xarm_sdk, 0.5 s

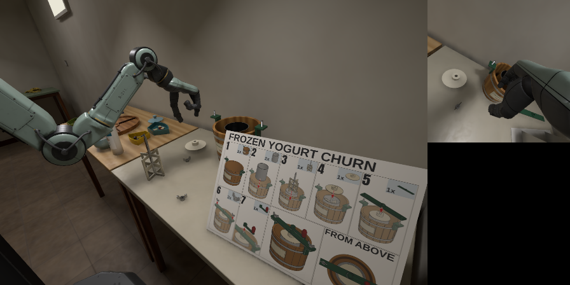R 654 127 243, 3 0 -100, 97 22 3, 33, tips 19 20 149, 20 92 150, 8 52 89, -14 48 80. Base. Camera 473 -618 505, 31 83 -46, 91 -39 -10
arm.set_servo_cartesian([654.0, 127.1, 242.5, 178.5, 0.4, 102.9])
arm.set_gripper_position(245)
arm.move_thumb(19.5, 20.1, 148.7)
arm.move_index(19.6, 92.5, 149.9)
arm.move_middle(7.5, 52.4, 89.4)
arm.move_ring(-13.5, 48.3, 79.9)
base.move(0.0, 0.0, 0.0)

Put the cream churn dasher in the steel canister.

arm.set_servo_cartesian([533.8, 144.3, 250.6, 177.4, 0.2, 104.4])
arm.set_gripper_position(225)
arm.move_thumb(19.5, 21.5, 148.7)
arm.move_index(19.7, 90.4, 150.0)
arm.move_middle(7.5, 52.3, 89.8)
arm.move_ring(-13.5, 48.4, 80.4)
base.move(-0.2, 0.0, 0.0)
